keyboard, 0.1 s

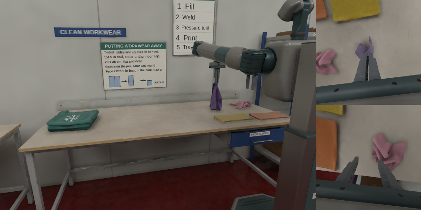R 821 288 1711, 0 100 0, -21 0 98, 60. L 500 220 1653, 0 100 0, -98 0 -21, 5. Base. Camera 1285, 0 24 97, 100 2 0

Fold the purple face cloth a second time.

L> d5 r17
